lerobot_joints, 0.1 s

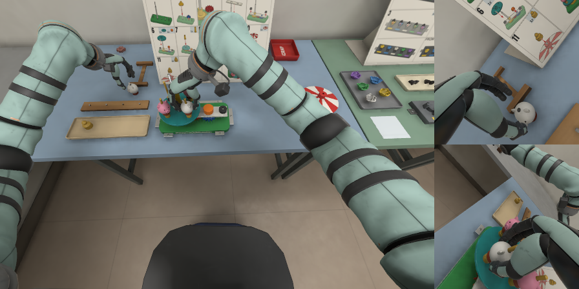R joints 80 17 -36 88 103 -103 11, 511 95 103, 2 1 -100, -1 100 1, 28, tips 13 18 104, 21 59 105, 5 59 105. L joints 58 56 -18 85 79 -89 42, 666 331 62, 0 0 -100, -99 13 0, 48, tips 13 -9 105, 20 -70 106, 6 -70 105. Torso joints 134. Base. Head 1 46. Camera 213 3 440, 47 1 -88, 2 -100 0
{"right_j1.pos": 80.1, "right_j2.pos": 17.4, "right_j3.pos": -36.1, "right_j4.pos": 87.6, "right_j5.pos": 103.4, "right_j6.pos": -102.6, "right_j7.pos": 11.0, "right_grip.pos": 35, "right_thumb_x.pos": 13.1, "right_thumb_y.pos": 18.1, "right_thumb_z.pos": 104.4, "right_index_x.pos": 20.5, "right_index_y.pos": 58.5, "right_index_z.pos": 105.1, "right_middle_x.pos": 5.3, "right_middle_y.pos": 58.6, "right_middle_z.pos": 105.5, "left_j1.pos": 57.9, "left_j2.pos": 55.8, "left_j3.pos": -18.5, "left_j4.pos": 84.9, "left_j5.pos": 79.4, "left_j6.pos": -88.7, "left_j7.pos": 41.8, "left_grip.pos": 60, "left_thumb_x.pos": 12.5, "left_thumb_y.pos": -9.2, "left_thumb_z.pos": 104.6, "left_index_x.pos": 20.3, "left_index_y.pos": -69.6, "left_index_z.pos": 105.7, "left_middle_x.pos": 5.8, "left_middle_y.pos": -70.0, "left_middle_z.pos": 105.0, "t1.pos": 134.4, "forward.pos": 0.0, "left.pos": 0.0, "turn_left.pos": 0.0, "pan.pos": 1.0, "tilt.pos": 46.0}

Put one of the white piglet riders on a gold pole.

{"right_j1.pos": 80.1, "right_j2.pos": 17.4, "right_j3.pos": -36.1, "right_j4.pos": 87.6, "right_j5.pos": 103.3, "right_j6.pos": -102.6, "right_j7.pos": 11.0, "right_grip.pos": 16, "right_thumb_x.pos": 13.0, "right_thumb_y.pos": 26.8, "right_thumb_z.pos": 103.4, "right_index_x.pos": 20.0, "right_index_y.pos": 54.3, "right_index_z.pos": 104.2, "right_middle_x.pos": 5.2, "right_middle_y.pos": 54.5, "right_middle_z.pos": 104.3, "left_j1.pos": 56.4, "left_j2.pos": 54.7, "left_j3.pos": -18.8, "left_j4.pos": 84.4, "left_j5.pos": 77.2, "left_j6.pos": -86.3, "left_j7.pos": 40.8, "left_grip.pos": 63, "left_thumb_x.pos": 12.6, "left_thumb_y.pos": -7.8, "left_thumb_z.pos": 104.6, "left_index_x.pos": 20.3, "left_index_y.pos": -71.3, "left_index_z.pos": 105.7, "left_middle_x.pos": 5.8, "left_middle_y.pos": -71.2, "left_middle_z.pos": 105.0, "t1.pos": 134.3, "forward.pos": 0.0, "left.pos": -0.1, "turn_left.pos": 0.0, "pan.pos": 1.0, "tilt.pos": 46.0}
